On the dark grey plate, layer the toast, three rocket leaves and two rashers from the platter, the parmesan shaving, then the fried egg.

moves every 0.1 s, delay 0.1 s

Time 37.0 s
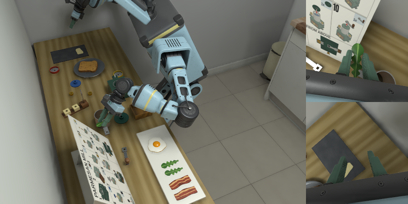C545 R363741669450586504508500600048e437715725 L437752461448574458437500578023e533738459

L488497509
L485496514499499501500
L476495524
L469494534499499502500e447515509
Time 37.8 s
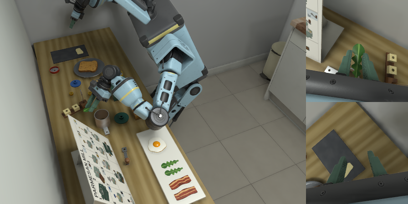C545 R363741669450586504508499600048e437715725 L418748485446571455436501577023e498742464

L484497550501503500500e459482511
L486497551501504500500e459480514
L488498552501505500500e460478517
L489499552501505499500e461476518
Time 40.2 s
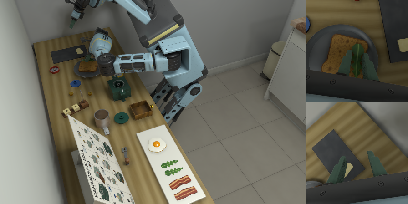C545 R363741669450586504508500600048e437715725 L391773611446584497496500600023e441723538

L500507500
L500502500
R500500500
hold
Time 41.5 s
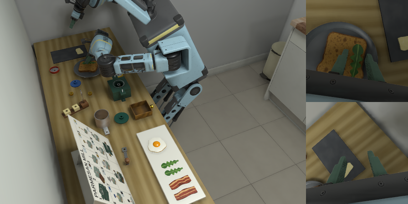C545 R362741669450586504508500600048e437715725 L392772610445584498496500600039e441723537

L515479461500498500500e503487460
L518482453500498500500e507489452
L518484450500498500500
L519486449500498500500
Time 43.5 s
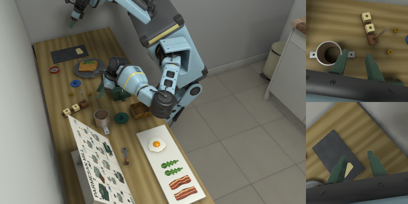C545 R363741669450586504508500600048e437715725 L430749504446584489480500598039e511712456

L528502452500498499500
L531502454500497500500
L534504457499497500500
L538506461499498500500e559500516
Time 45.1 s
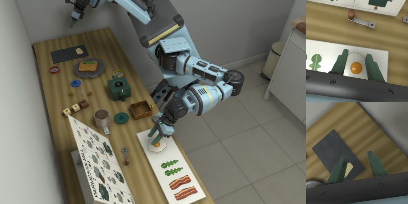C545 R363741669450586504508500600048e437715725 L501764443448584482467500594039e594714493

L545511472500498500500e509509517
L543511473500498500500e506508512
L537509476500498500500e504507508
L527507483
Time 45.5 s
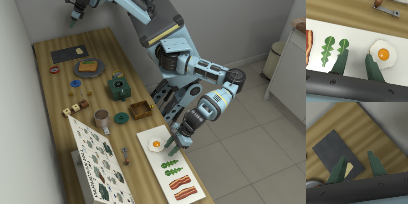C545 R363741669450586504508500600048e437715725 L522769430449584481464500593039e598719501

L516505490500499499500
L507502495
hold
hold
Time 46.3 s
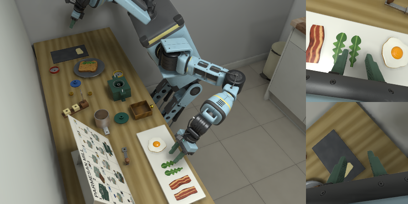C545 R363741669450586504508500600048e437715725 L522773425450584480462500593039e596719498

L484512492500498500500e492506487
L490511495e494504491
L496510498
L499510500
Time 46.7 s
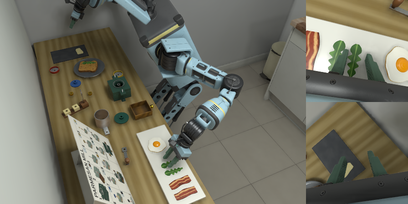C545 R362741669450586504508499600048e437715725 L517778423450584479461500592039e594721494

L500509500
L500509500
L500509500500500500500
hold
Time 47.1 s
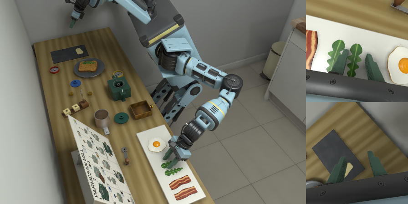C545 R363741670450586504508500600048e437715725 L517780423449583478461500592039e594722494

hold
L500507500
L500505500
L500503500
L500501500
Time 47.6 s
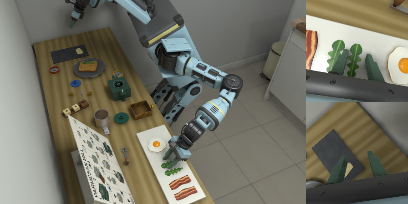C545 R363741669450586504508500600048e437715725 L517780423449583478461500592039e594722494

hold
hold
L500500500500500500484
hold
hold
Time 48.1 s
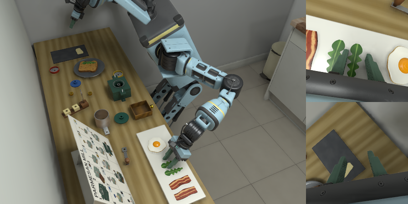C545 R363741669450586504508500600048e437715725 L517779423450584478461500592025e594721494

hold
hold
hold
L500497500
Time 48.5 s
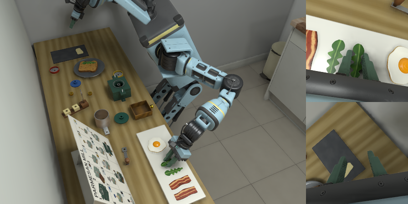C545 R363741669450586504508500600048e437715725 L517780423450584478461500592023e594721494

L500490500
L499481503e501495501
L496474507e503494504
L493477510e503493504
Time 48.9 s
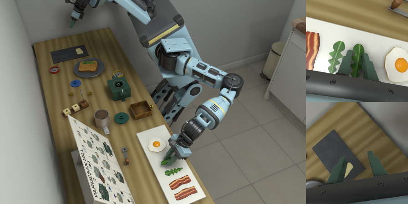C545 R363741669450586504508500600048e437715725 L517775423450584479461500592023e594720494

L492487512500500499500e502496503
L493494510e501496501
hold
L499500501
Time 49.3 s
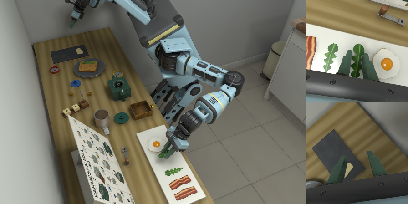C545 R362741669450586504508500600048e437715725 L513768428450584478460500592023e595717495

hold
hold
hold
hold
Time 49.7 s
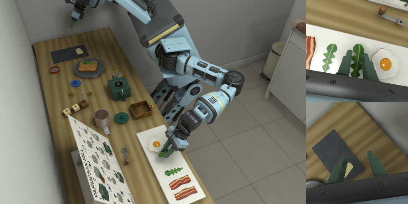C545 R363741669450586504508500600048e437715725 L513768428450584478460500592023e595717495

hold
hold
L493498505
L485496512500501500500
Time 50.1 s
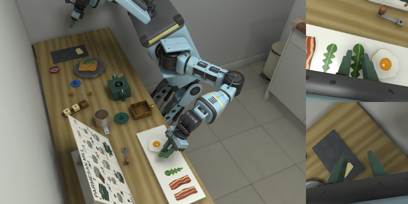C545 R363741669450586504508500600048e437715725 L513768428450584478460500592023e595717495

L474493519500502500500
L466490525500502500500e494495490
L461488528500502500500e489496485
L459488530500502500500e487495482
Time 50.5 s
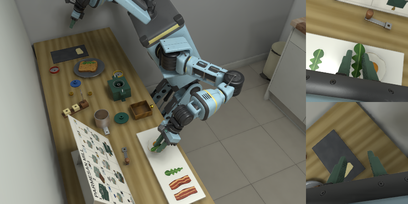C545 R363741669450586504508500600048e437715725 L503765436450584479462500593023e593715492

L459488531500502500500e484495479
L459487530500502501500e481496477
L459488530500503500500e477498474
L459488530500503500500e472499472
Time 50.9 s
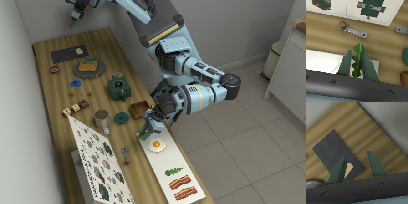C545 R363741669450586504508500600048e437715725 L485760449449584481465500594023e587713484

L459488530e469498471
L459488529501502501500e464499471
Re501497501 L459488529501503500500e458501470
L459488530
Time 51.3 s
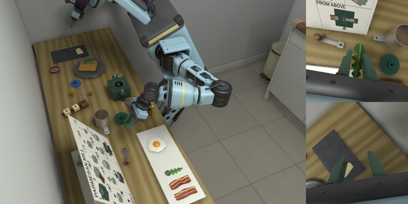C545 R363741669450586504508499600048e437715725 L465754463448584483469500595023e568713468

L459489531500502500500
L461493533500503501500
L463495535
L465496538500502500500
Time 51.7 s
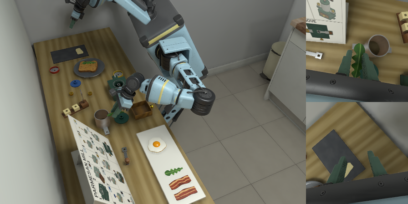C545 R362741669450586504508499600048e437715725 L449750475448584485472500596023e551712460

L467497541500503500500
L470497543501503500500
L474497545501502500500e442498499
L477497546500502500500e443494503
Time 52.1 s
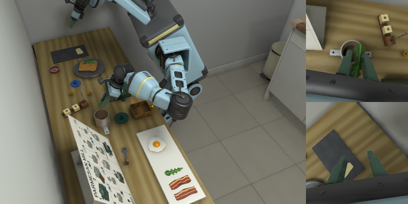C545 R362741669450586504508499600048e437715725 L433748495448584487476500597023e519713455

L479497548500503501500
L481498549500503500500
L482498549500503500500
L482499549
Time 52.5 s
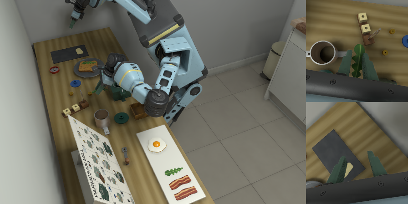C545 R363741669450586504508499600048e437715725 L425747516447584488479500598023e494712461

L483503549501502500500e447497526
L483506549501503500500e451498529
L483509548e454502531
L483512548500502500500e456505535
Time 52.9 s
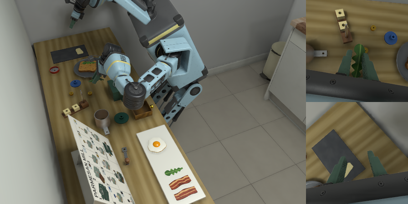C545 R363741669450586504508499600048e437715725 L418748535446584490482500598023e477711469

L482514548500503500500e460506537
L482514548501503500500e465506537
L483515547501502500500
L482514547500502500500
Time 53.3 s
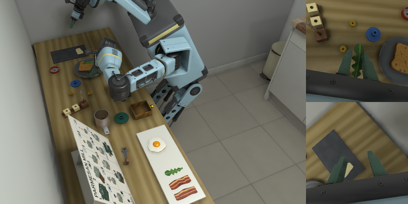C545 R362741669450586504508499600048e437715725 L409755559446584492486500599023e456714490

L482514548500503500500
L482514548501503500500
L482514547501503500500
L482514547e484504544
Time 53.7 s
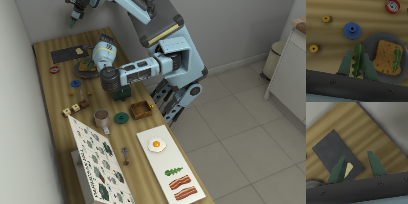C545 R362741669450586504508499600048e437715725 L401761579446584494489500599023e446718509

L482514547500502500500
L482514546500503500500
L485519537
L489522526
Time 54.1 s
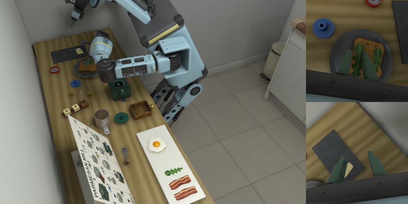C545 R362741669450586504508499600048e437715725 L394767599446584496493501600023e441721528

L495521513
L498516504501501501500
L499509500
hold
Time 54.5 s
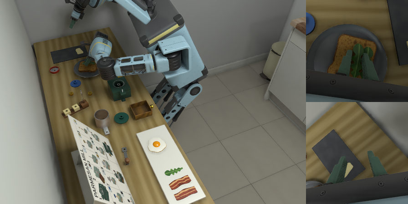C545 R363741669450586504508500600048e437715725 L392775604446584497494500600023e441725531

hold
hold
L500500500500500500516
hold
hold
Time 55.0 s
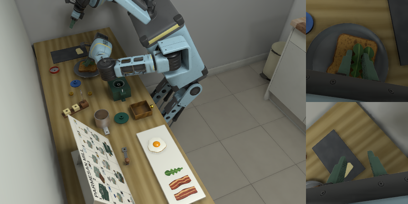C545 R362741669450586504508500600048e437714725 L392776604445584497494500600033e441725531

hold
L501498500
L502491498
L503484494
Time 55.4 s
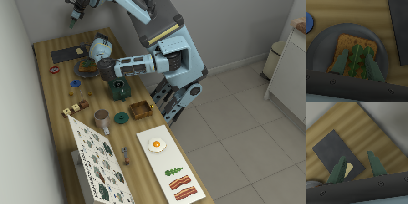C545 R362741669450586504508500600048e437715725 L392775604445584497494500600039e441725531

L508480481
L514479467500499500500
L517480457500498500500
L518484452e511489456
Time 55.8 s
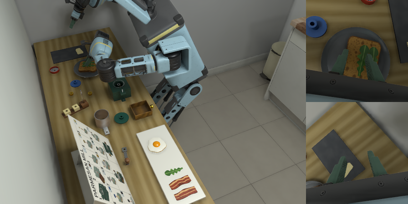C545 R362741669450586504508500600048e437714725 L396766594445584496493500600039e443720518

L518485451499498500500e515488453
L518485450e519490453
L519484451500498500500e522491455
L519485450500498499500e526492455
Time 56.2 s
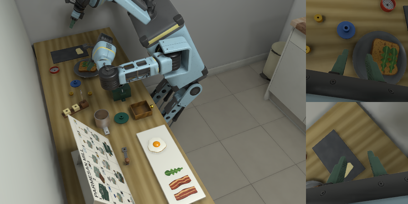C545 R362741669450586504508500600048e437715725 L403760576445584495491500600039e448717502

L518485450499498499500e529493457
L518485451499498500500e533493457
L518485451e537491460
L518485451500498500500e541492461
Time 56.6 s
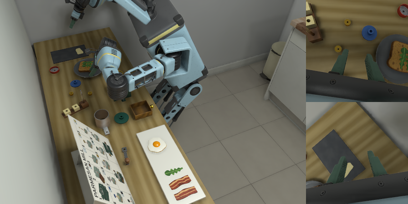C545 R362741669450586504508500600048e437715725 L412753552446584494488500599039e465712479

L518487450e545494465
L518489450499498500500
L517492450499498500500
L518498450500498499500
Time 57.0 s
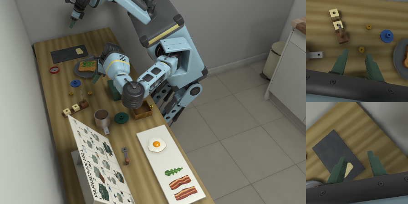C545 R362741669450586504508500600048e437715725 L419747533446584492486500599039e481711467

L518501449500498500500
L519503449499498500500
L520504450499498500500
L521503451
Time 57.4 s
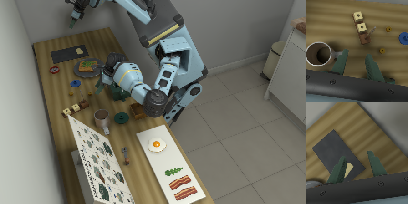C545 R363741669450586504508500600048e437715725 L428748508446584491483500598039e512713456

L525503453500498499500
L528503454
L531504456500498500500
L534503459499498500500
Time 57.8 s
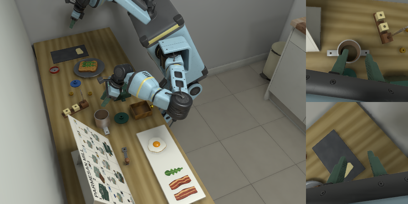C545 R362741669450586504508500600048e437715725 L437749490447584490481500598039e532713456

L538504463499498500500e558500516
L540505465500498500500
L541508467500498500500
L543510469500498499500
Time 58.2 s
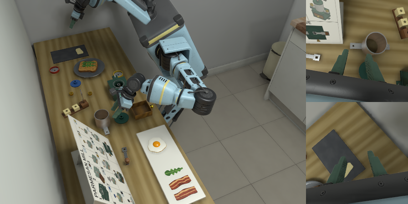C545 R363741669450586504508500600048e437715725 L456751471447584488478500597039e564712465

L543511470500498500500e546501531
L543511470500498500500e541502532
L543511470e537502532
L543511470500498499500e531502530
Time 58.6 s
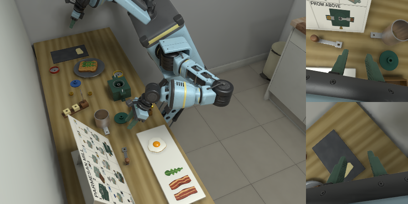C545 R363741669450586504508500600048e437715725 L473755460447584487475500597039e579712476

L543511470e525502528
L543511469500498500500e521504526
L543510469e517505523
L543510469499498500500e514506520
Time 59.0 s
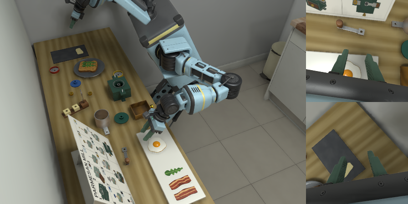C545 R362741669450586504508500600048e437715725 L494761445447584485472499596039e592714491

L543510469e510507516
L543509469500498499500e507509512
L543510469
L542510469500498500500
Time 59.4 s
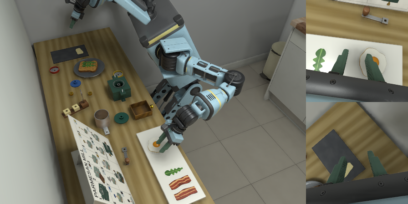C545 R363741669450586504508500600048e437715725 L513765431448584484470500595039e596718496

L540510470
L537508473499498500500
L528506480e499507499
L518504487e499506499
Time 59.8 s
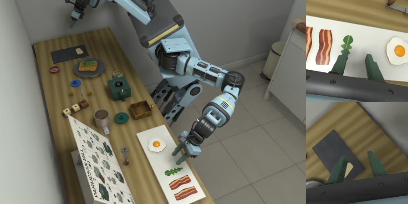C545 R363741669450586504508500600048e437715725 L530769419448584482468500595039e596721497

L508502493e499504499
Le499499498
hold
L500500500
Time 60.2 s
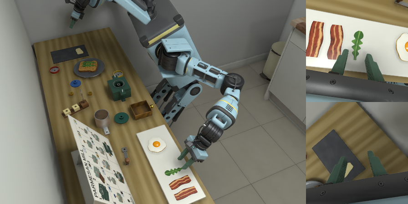C545 R362741669450586504508500600048e437715725 L533770417448584482467500595039e595721496

L499501500
L494503498
L488505495500499500500
L481509492
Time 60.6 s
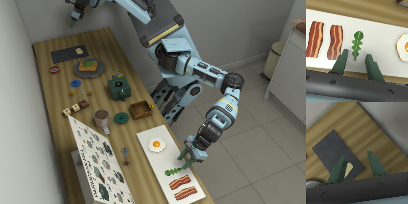C545 R363741669450586504508500600048e437715725 L531771416448584482467500594039e594721495

L476512491500498500500e489505484
L478511492
L485509494
L494510498
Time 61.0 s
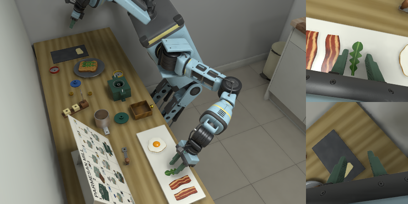C545 R362741669450586504508499600048e437715725 L522775413449584481465500594039e590722489

L498510499
L500510500
L500508500
L500505500
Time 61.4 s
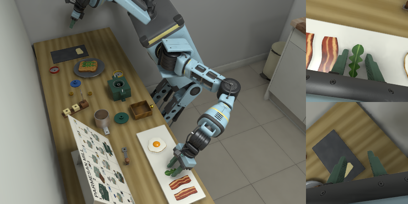C545 R363741669450586504508500600048e437715725 L521779412449584481465500594039e590723488

hold
hold
L500507500
L500508500
L500509500
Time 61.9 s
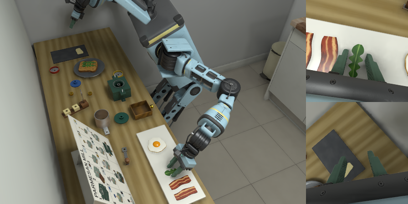C545 R363741669450586504508500600048e437715725 L521779412448583481465500594039e590723488

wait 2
L500507500
L500505500
L500503500
L500501500
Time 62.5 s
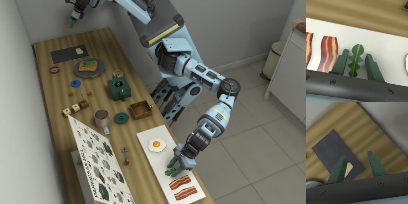C545 R363741669450586504508500600048e437715725 L521780412448583481465500594039e590723488

hold
L500500500
hold
hold
L500500500500500500485
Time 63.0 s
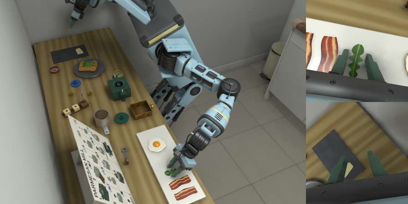C545 R363741669450586504508500600048e437715725 L521779412449584481465500594039e590723488

hold
hold
hold
hold
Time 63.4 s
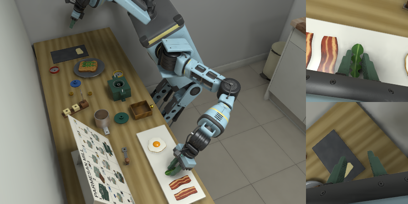C545 R362741669450586504508500600048e437715725 L521779412449584481465500594024e590723488

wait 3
L500497500
L500490500
L499481503e502496502
L496474507e503493503
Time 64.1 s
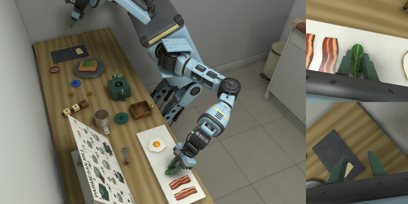C545 R363741669450586504508499600048e437715725 L521775413449584481465500594024e590722489

L494477511e503493503
L492486513e504495505
L493494510
hold
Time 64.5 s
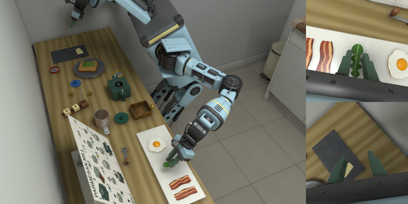C545 R362741669450586504508500600048e437715725 L518768417449584481465500594024e592719490

L499500501
hold
hold
L493499506
L485497512
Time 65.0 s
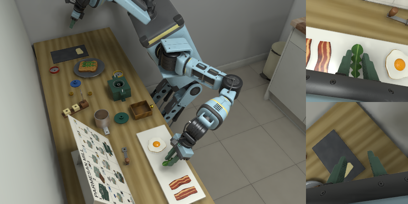C545 R363741669450586504508500600048e437715725 L517768419449584481465500594024e592719491

L475494521500501500500
L467492528500502500500e498495497
L463491533500502499500e497494495
L461491534500502500500e493493491
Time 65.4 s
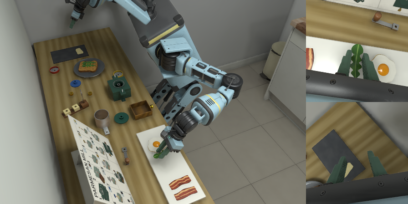C545 R363741669450586504508499600048e437715725 L504765430449584482467501594024e591716490

L460491535500502500500e491493488
L460491535500502500500e488495485
L461490534501502500500e485495482
L461491534501502500500e483496480
